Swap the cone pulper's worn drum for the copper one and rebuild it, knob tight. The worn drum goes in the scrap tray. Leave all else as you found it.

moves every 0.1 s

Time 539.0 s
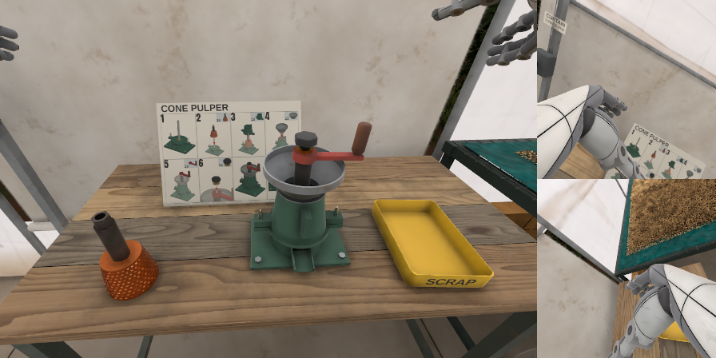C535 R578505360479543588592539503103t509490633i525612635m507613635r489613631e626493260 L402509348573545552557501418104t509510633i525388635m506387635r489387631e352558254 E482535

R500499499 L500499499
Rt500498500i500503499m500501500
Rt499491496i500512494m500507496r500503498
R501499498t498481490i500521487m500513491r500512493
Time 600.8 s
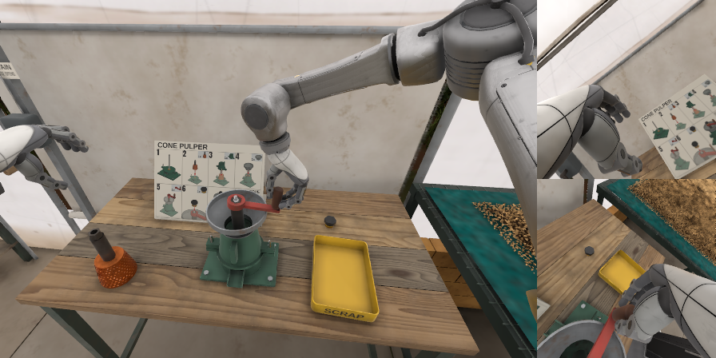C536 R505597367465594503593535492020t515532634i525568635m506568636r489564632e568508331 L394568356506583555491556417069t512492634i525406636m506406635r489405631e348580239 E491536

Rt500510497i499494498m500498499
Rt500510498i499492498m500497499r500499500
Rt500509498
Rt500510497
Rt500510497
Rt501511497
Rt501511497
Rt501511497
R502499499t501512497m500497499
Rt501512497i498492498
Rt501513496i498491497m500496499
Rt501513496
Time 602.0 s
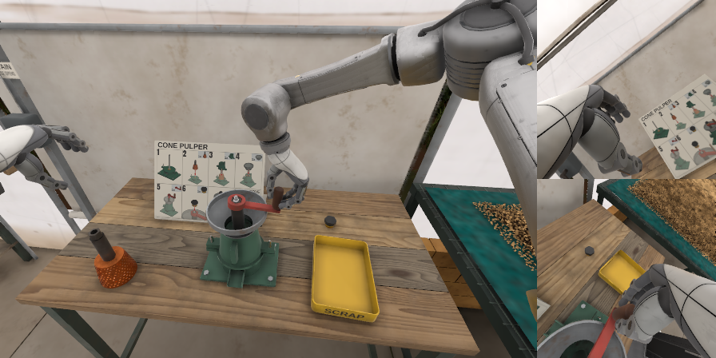C536 R505598367465594503593535492019t516533634i525568635m506568635r489563632e568508331 L394568356506583555491556417069t512492634i525406636m506406635r489405631e348580239 E491536

Rt501513496
R501498498500500499500t501514496
R500495499500500497500t501515496i499491498
R498492499500500496500t501515496 L507502498500502500500t500499500i500503500m500504500r500503500
R498491499500500495500t501515495i499490497 L516507496501505500500t501495500i500507500m500507500r500507500
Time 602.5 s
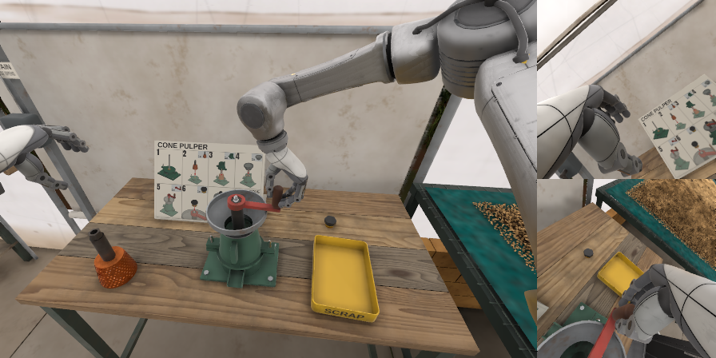C536 R504596367468595503594532491019t516533634i525568636m506568635r489563632e565507330 L395568356507583555491556418068t512491634i525407636m506407635r489406631e348580239 E491536

R499489499499500496500t501515495m500495498 L528514494501509500500t501492500i500510500m500510500r500510500
R501484499t501515495 L539519493501512500500t502491500i500511500m500510500r500511500
R501478499500500499500t501515495 L545522493501514499500t502491500i500505500m500505500r500505500
R502474499t501516495i498490497e497488494 L548524492502515499500t500497500i500504500m500504500r500504500
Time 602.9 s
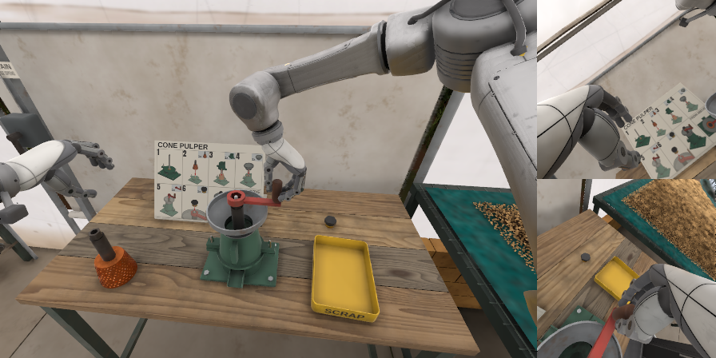C536 R504592367473596502596527491019t516533634i525568635m506568635r489563632e563505329 L407575354514582555480557420049t513483634i525418636m506418636r489417631e351587241 E491536

R504475501500499500500t501516495e500489494 L548525491502516499500t501497500
R508478505500497501500t501515496e506493496 L547525491501516499500t500497499i499504499
R517488513500493501500t501515496e512500499 L547524493501516499500t501490498i499506499m500503499
R528501522500489502500t501515496e518506501 L548525494501516499500t500499500i500499500m500500499
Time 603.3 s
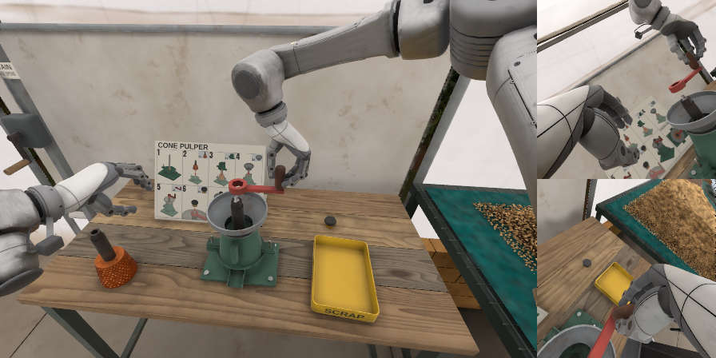C536 R507582370473596500596527496019t516533634i525568636m506568635r489563632e566501327 L429587351528581552462559429038t514476634i524423635m506421635r489419632e355595244 E491536

R536513528500486502500t501516495 L548526495501515499500i500498501m500499500
R540519532500485502500t501516495 L548527496501514499500
R541521533500484502500t501516495 L546527497501514499500i500499500
R541521533500483502500t501516495 L542528499501512499500
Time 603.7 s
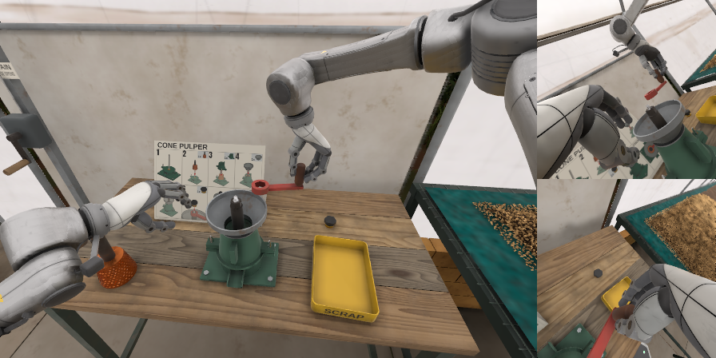C536 R522590382471595493594530516019t516533634i525568636m506568635r489563632e575507328 L449598349539580546449561439041t514478634i525421636m506420635r489419632e360603250 E491536

R540520533500483502500t501516495 L534526501501509499500
R540521533500483502500t501516495 L524521503501505499500
R540522532501483502500t500516495 L513514503500503500500
R539523532501483502500t500516495
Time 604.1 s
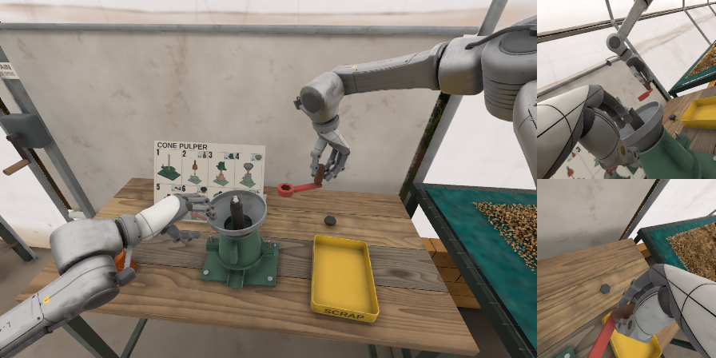C536 R538599396471595485587532538019t516533634i525568636m506568635r489563632e584516329 L459607351544579543444562445041t514478634i525420635m506420635r489419632e365609254 E491536

R538524532501483502500t500516495e510526506 L501500500500500500500
R537527531500482502500t500516495
R533531528500482502500t500516495
R528535524501482502500t500516495
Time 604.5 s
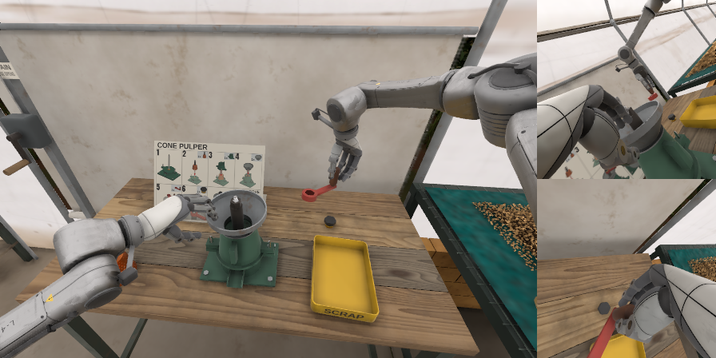C536 R553611409474594477573535558019t516533634i525568636m506568635r489563632e589528332 L460608351544579543444562445041t514478634i525420635m506420635r489419632e366609254 E491536

R519533517501485502500t500516495
R510527508501489502500t500516495
R502517502501493501500t500516495
R500507499t500516495
